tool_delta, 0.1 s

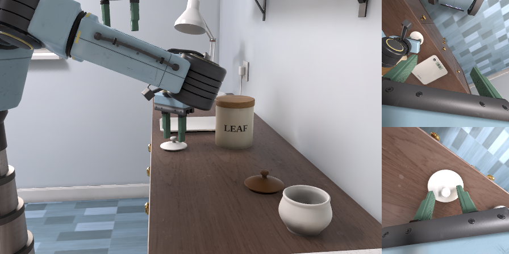R -49 308 1008, 0 100 0, -78 -1 63, 45. L -201 4 1079, 0 100 0, -77 0 64, 110. Camera 1147, 0 27 96, 100 0 0

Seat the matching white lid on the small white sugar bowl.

R500500503500500500500 L500500500
